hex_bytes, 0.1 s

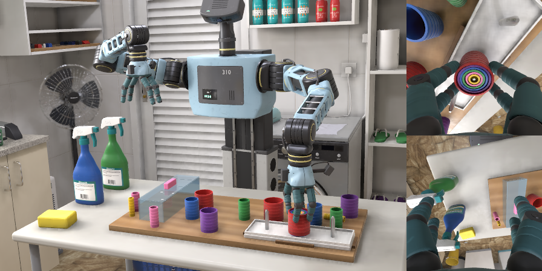R -228 246 1796, 0 100 0, 85 0 -53, 112, tips 19 -66 131, 19 66 131, -19 66 131, -19 -66 131. L 233 497 1297, -1 100 1, 14 1 -99, 40, tips 19 28 130, 19 -29 131, -19 -29 131, -19 28 131. Base. Camera 1414, -1 21 98, 100 4 0

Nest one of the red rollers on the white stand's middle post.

800800800800800800000800800800800800800800800800800800800801802804800800800C5A800800800800800800800800800800800800800800800
